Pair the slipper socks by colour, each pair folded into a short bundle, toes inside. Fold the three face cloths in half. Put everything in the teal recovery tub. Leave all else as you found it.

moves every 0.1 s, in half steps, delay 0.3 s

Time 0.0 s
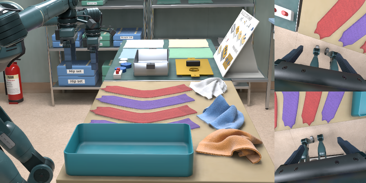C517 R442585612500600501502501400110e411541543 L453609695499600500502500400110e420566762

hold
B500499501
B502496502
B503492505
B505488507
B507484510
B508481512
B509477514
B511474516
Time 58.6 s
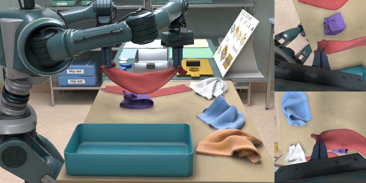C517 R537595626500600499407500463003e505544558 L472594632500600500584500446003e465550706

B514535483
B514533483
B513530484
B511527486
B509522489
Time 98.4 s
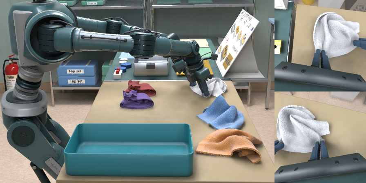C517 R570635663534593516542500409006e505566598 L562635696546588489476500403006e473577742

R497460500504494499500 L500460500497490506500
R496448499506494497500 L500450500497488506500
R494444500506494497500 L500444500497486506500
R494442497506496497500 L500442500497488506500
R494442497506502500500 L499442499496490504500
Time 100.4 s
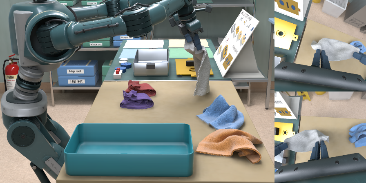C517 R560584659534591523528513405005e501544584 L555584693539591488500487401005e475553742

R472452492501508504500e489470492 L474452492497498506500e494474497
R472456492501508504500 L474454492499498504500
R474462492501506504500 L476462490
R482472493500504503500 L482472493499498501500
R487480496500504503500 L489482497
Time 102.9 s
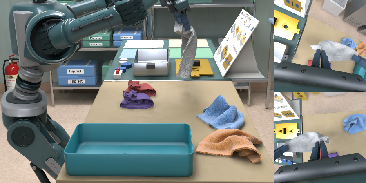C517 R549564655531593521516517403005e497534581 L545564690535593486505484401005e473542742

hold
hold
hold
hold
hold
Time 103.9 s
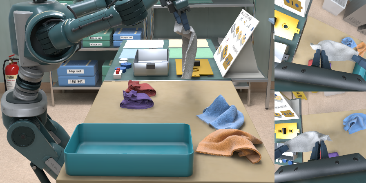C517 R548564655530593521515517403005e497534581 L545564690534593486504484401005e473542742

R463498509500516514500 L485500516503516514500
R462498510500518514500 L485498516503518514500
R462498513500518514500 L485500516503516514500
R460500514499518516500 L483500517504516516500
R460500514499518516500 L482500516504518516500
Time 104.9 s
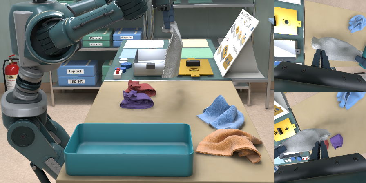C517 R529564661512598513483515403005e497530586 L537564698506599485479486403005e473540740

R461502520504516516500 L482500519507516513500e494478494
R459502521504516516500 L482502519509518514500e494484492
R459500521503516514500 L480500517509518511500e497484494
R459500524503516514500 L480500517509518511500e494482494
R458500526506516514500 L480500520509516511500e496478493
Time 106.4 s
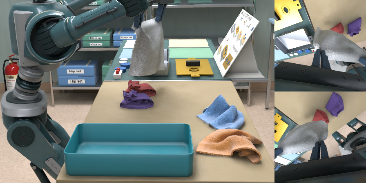C517 R500564678484596522441509419005e498529593 L523565711473596507445491417005e470526735

hold
hold
hold
hold
hold
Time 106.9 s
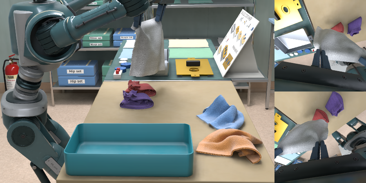C517 R500564678484596522441509420005e498529593 L523565711473596507445491417005e470526735

hold
hold
hold
hold
hold
hold
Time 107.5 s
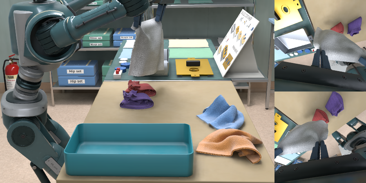C517 R500564678484596522441509419005e498529593 L523565711473596507445491417005e470526735

hold
hold
hold
B500497497
B500493492
B500489488
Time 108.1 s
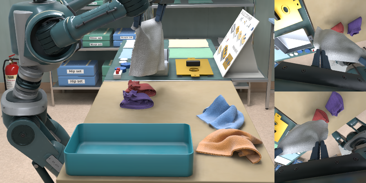C517 R500564678484596522441509419005e498529593 L523565711473596507445491417005e470526735

B500485484
B500482481
B499479477
B499476474
B499472470
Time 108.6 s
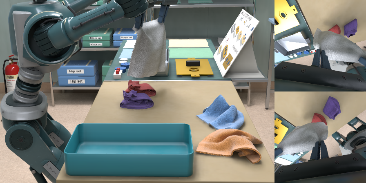C517 R502564669485596523438508422005e497529586 L526565701474596508442491419005e473526728

B500470467
B499468465
B499466463
B499464461
B499463460
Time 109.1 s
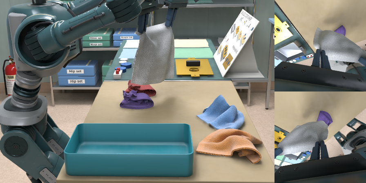C517 R505564644487596524430509429005e491529563 L533565673475596511434491426005e482526708

B498462459
B498461458
B499461457
B499461457
B499461458
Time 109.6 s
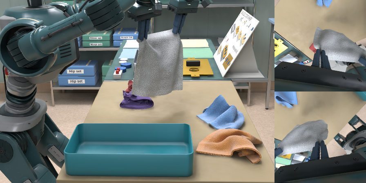C517 R505565609491596526420508440005e480529532 L536565634477596515423491437005e491526676

B499462460
B499464461
B498465462
B499467464
B499470467
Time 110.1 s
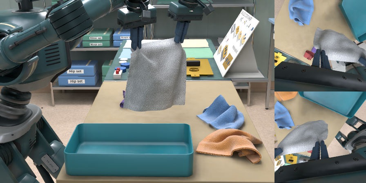C517 R499564573495596527412509453005e462529501 L534565593479596518414491449005e496526641

B499472470
B499475472
B500478476
B500481479
B500484483
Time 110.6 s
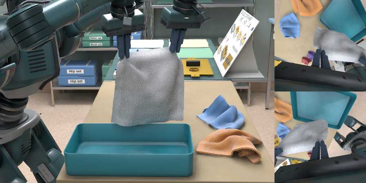C517 R490564546498596527407509465005e444529478 L528565561482596521409491460005e496526613

B500488487
B500492492
B500496496
hold
hold
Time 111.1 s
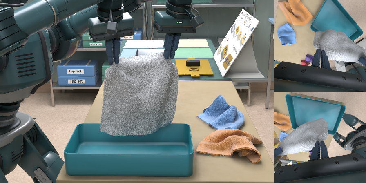C517 R485564532500596528405509471005e432529466 L523565545483596522406491466005e494526596

R500500500500500500500 L500500500500500500500
hold
hold
hold
hold
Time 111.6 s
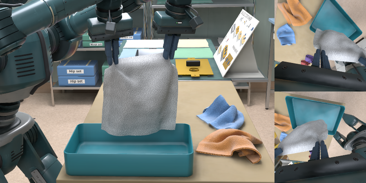C517 R484564531500596528404509472005e431529465 L522565543483596522406491467005e494526595

hold
hold
hold
hold
hold
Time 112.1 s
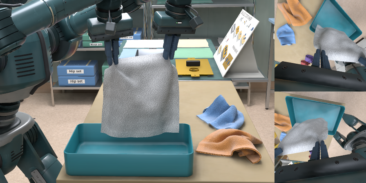C517 R484564531501596528405509472005e431529465 L522565543483596522406491467005e494526595

hold
hold
hold
hold
hold
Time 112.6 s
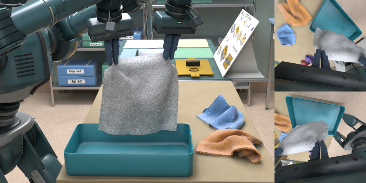C517 R484564531501596528405509471005e431529465 L522565543483596522406491467005e494526595

hold
hold
hold
hold
hold
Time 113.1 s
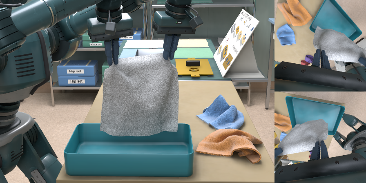C517 R484564531501596528405509471005e431529465 L522565543483596522406491467005e494526595

hold
hold
hold
hold
hold
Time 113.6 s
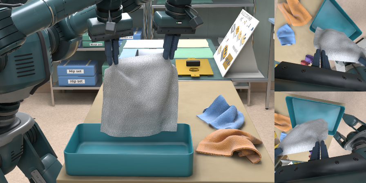C517 R484564531501596528405509471005e431529465 L522565543483596522406491467005e494526595

hold
hold
hold
hold
hold
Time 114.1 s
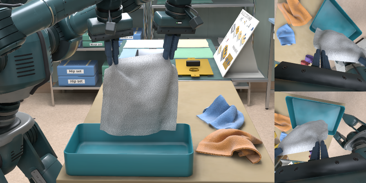C517 R484564531501596528405509471005e431529465 L522565543483596522406491467005e494526595

hold
hold
hold
hold
hold
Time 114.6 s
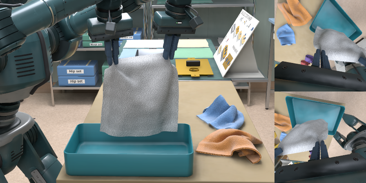C517 R484564531501596528405509471005e431529465 L522565543483596522406491467005e494526595

hold
hold
hold
hold
hold
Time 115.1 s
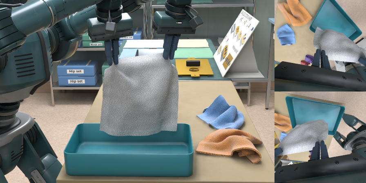C517 R484564531501596528405509471005e431529465 L522565543483596522406491467005e494526595

R499500501500502500500 L500500500500502500500
R497500506 L500500500500504500500
R496500507499504501500 L499500501500506500500
R496502510499506501500 L497502500499506499500
R494504511499508501500 L497502500499508499500
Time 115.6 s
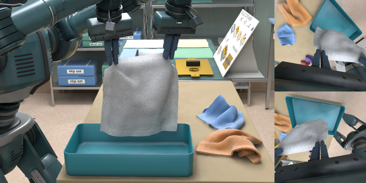C517 R484565531501596528404509472005e431529465 L522565543483596522406491468005e494526595

R493504513499510499500 L497502500499510499500
R493506516499512499500 L497504500499512499500
R492508517497514500500 L496508499499512499500
R492510517497514500500 L496510499497514500500
R493510516499512499500 L494512497497514500500
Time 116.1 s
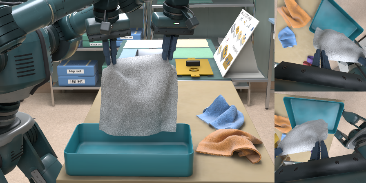C517 R482565534503596526403509479005e431528465 L521565543485596522404491475005e494526596

R492512514500512500500 L494512497499514499500
R492512514499514501500 L494512497500514500500
R493514513497514500500 L493514499499512501500
R493516513497512500500 L493516499497512500500
R492520511499510499500 L493520499499512499500
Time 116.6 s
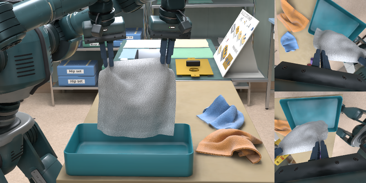C517 R480568538506597524401508491005e431526466 L520568542489597522401492487005e495526598

R492524511499510499500 L493526496499510499500e503502506
R492528511500510500500 L491530494497510500500
R493530510499510501500 L493530496499510501500
R494530506499508501500 L496528496499508501500
R496528501500508500500 L496526493500506500500
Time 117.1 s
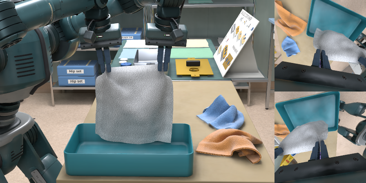C517 R478573541509597522400509500005e432525467 L518573542491597522400492497005e497527600

R497524494 L497524489499504499500
R499524487e494504492 L498524484
R500524480 L500524480
R500522477 L500522477
R498520473 L498522476
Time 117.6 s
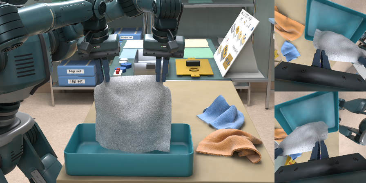C517 R477581542510597521401508507005e432527467 L517581540492597521400491503005e498530600

R498520473497500500500 L498520476
R500518475 L498518476
R498518476497500500500 L498518476497500500500
R500516475496500501500 L500516475494500500500
R498514473494500500500 L500514475494500500500
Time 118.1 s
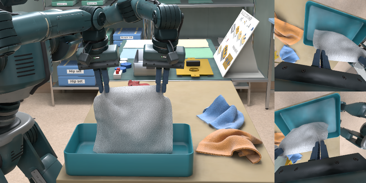C517 R477587536510598520401508507005e429530463 L516587533492597521400491503005e497534594

R498514473494500500500 L498514473494500500500
R497514472494500500500 L498514470494500500500
R498514470494502500500 L498514470494502500500e490506476
R500514472494502500500 L498514473494502500500
R498514473496500501500 L498514473494500500500
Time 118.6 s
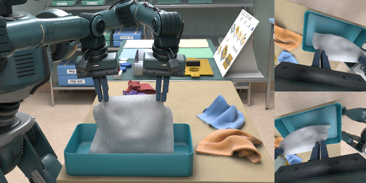C517 R476591529509598516401509506005e427532459 L516591526492598517400492503005e496537589

R498514473494500500500 L498514473494500500500
R498516473492500500500 L500516472493500501500
R498516473492500500500 L500516472492500500500
R498516473490500501500 L498516473492500500500
R498516473490500501500e494496497 L498518473492500500500
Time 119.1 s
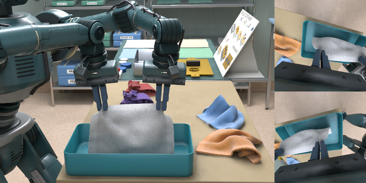C517 R476595521510599511401509507005e424534457 L516595519492599512400491504005e494540584

R500516475492500500500e494496497 L498518473490500501500
R498516476492500500500 L498516476490500501500
R497516477492500500500 L498514479492500500500
R500514480493500501500 L500514480493500499500
R500512483494500500500 L500512483494500500500
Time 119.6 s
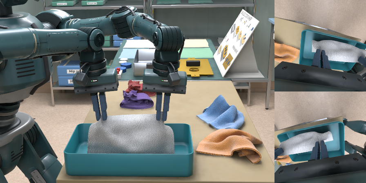C517 R476599514509600503401509505005e423534456 L515599512491600504401491505005e493544580

R500510486494500500500 L500510486494500500500
R499506490 L499508490
R499504493497502500500 L499506493497500500500
hold
hold
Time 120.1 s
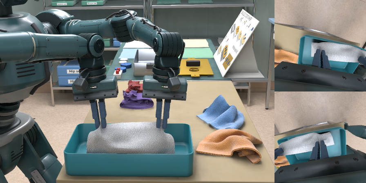C517 R475603509509600497400509505005e422535455 L515603507491600498401491505005e493547578

R500500500
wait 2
R500504503499498501500 L501502504497500500500
R499506507496498501500 L500504508
R497510514493498501500 L499508516494498500500
R497512517492498500500 L496512521492498500500
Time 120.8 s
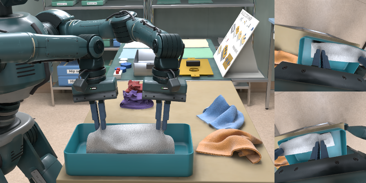C517 R475603509509600496401509505005e422535455 L515603507491600497401491505005e492547578

R497514520492496500500 L496514524490498501500e526490551
R497514520492496500500 L496514524490496501500e523492551
R494516520492496500500 L497514525492496500500
R496516521492498500500 L497516525492498500500
R496516521492498500500 L496516527492498500500
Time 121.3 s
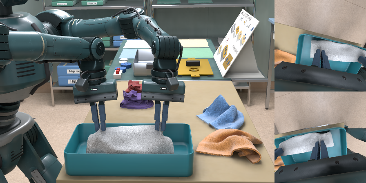C517 R475606513508599490400508502005e427535458 L514606511491599490400491504005e498546588

R496516521493498501500 L496516527493498501500
R496516521494496500500 L497516525494498500500
R499518521494498500500 L497518523494498500500
R497518520494498500500 L497518523494498500500
R497518520494498500500 L497518523494498500500
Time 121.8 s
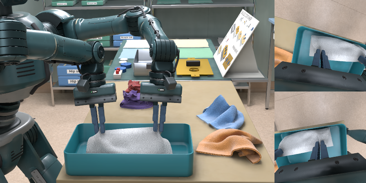C517 R473611518508598482400508499005e434534464 L513610518491598482400491502005e503546600

R497520520494498500500 L497520523494498500500
R499522518494498500500 L497522520496498501500
R499524516 L497524520497498500500
R499524516497498500500 L499524518497498500500
R499524516497498500500 L500524517497498500500
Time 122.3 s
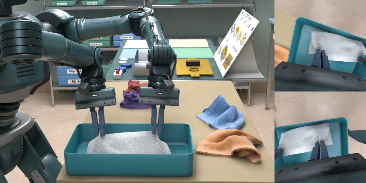C517 R473616524509597477400508496005e440535470 L513615525492597477400492501005e506548610

R499524513e514504520 L499522516e503504517
R499520510e511504514 L497520511e499502510
R499512507499498499500 L499514507499500499500
hold
R500502500
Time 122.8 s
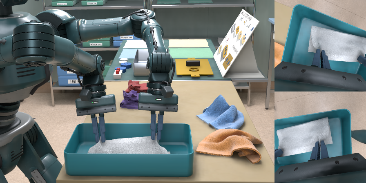C517 R472622528509596475400508495005e445538476 L512622529492596475400492499005e507551615

hold
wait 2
R500504500 L499504499499500501500
R500508500499502501500 L500510497
R497514500 L500514497
R497516500497502500500 L500516497497500500500
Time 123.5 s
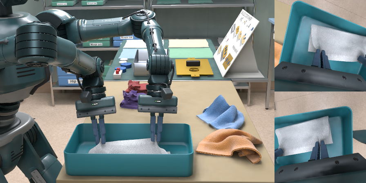C517 R472623528510596475401508494005e446538477 L512623530493596474400492499005e507551616

R499516499 L497516497497502500500
R499514499497502500500 L497516497497502500500
R497516500 L499518496
R499516499499502499500 L500518497497500500500
R499514499499502499500 L499514499
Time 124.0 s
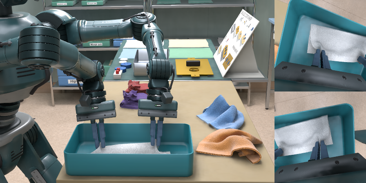C517 R472627528509596473400508495005e447540478 L512626529492596472400491500005e507554616

R497510500 L499512499
R500506500
hold
R500502500
hold
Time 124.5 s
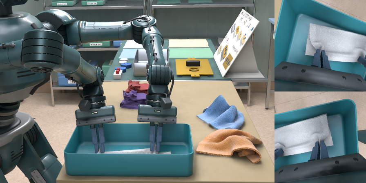C517 R471630528509595471400508496005e449542479 L511631528492595471400491500005e507557616

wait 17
R497500500499500501505 L503500500500502500505
R492500500499500501515 L507500501500502500515
R492500500500500500500 L508500500
R492500500500500500514 L510500499499500501512
R492500500500500500500 L510500499
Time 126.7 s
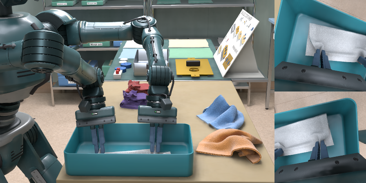C517 R471631528509595471400508496007e449543479 L512631528492595471400491501009e507557616

R492500500500500500511 L508500500500498500511
R492500500 L508500500
R492500500 L508500500
hold
R499500499
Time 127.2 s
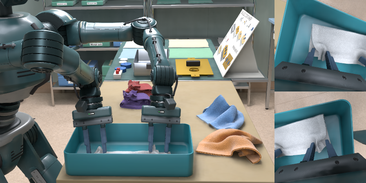C517 R469631528508595471400508496039e449543479 L514631528491595470400491501039e507558616

hold
hold
hold
R503498500501500501495 L497498500500500497495
R507496501501500504488 L494498500501500496488
R510496501501502504500 L493498501503500494500
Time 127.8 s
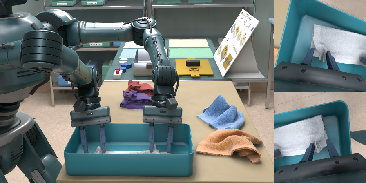C517 R468631528508595471400508497040e448542479 L515631528491595471400491501040e507558616

R510498501503502506490 L490498501503498494489e499482499
R510498501503502506500 L490498501503498491500
R507500501503502506495 L493498501504498493495
R506500503501502507500 L494500500503500494500
R506502500501500507500 L496502501503500494497
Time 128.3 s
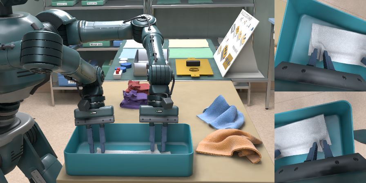C517 R470630528505596473400504498020e448543479 L513630529496596472400496500020e507556615

R503506500500500506500 L497506500501498493500
R501508499501502504500 L497508500500498494500
R500510500500502503497 L497510500
R500510500500500503496 L500510500500500497500
hold
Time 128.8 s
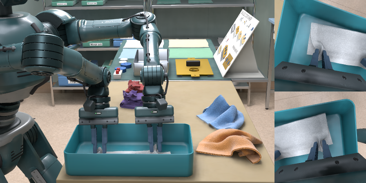C517 R471631528499596474400499499015e449544479 L512631529502597474400502498012e507553614

R500502500500500500503 L500502500500500500503
hold
hold
L500500500500500500497
hold
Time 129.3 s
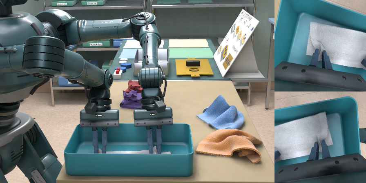C517 R471632528497597474400497499011e449546479 L512632529504596474400503498015e507553614

hold
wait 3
L500502500
R500502500 L500502500500500500503
L500504500
R500502500 L500502500500500500497
